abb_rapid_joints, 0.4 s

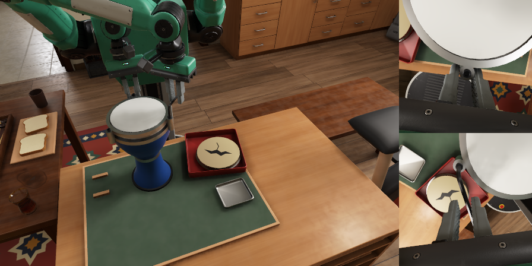R joints 135 7 -116 95 -44 72 109, 491 70 318, -1 0 -100, -62 -79 1, 17. L joints 150 -1 -115 120 -60 54 -75, 385 -49 270, 34 3 -94, 7 -100 -1, 17. Torso joints 564. Base. Camera 1113 7 753, -72 14 -68, 23 97 -4
T_ROB_R: MoveAbsJ [135.1,7.0,-115.6,95.3,-43.9,72.4,108.5], vmax, fine, tool0;
T_ROB_R: g_MoveTo 16.6;
T_ROB_L: MoveAbsJ [150.0,-1.2,-115.2,120.1,-59.9,54.4,-75.3], vmax, fine, tool0;
T_ROB_L: g_MoveTo 17.4;
Set_torso [563.6];
Set_base [0.0,0.0,0.0];

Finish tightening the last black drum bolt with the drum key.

T_ROB_R: MoveAbsJ [134.9,7.5,-115.9,95.2,-44.6,72.5,107.5], vmax, fine, tool0;
T_ROB_L: MoveAbsJ [150.1,-1.1,-115.3,120.2,-60.1,54.0,-74.9], vmax, fine, tool0;
T_ROB_L: g_MoveTo 0.1;
Set_base [0.1,0.0,0.0];
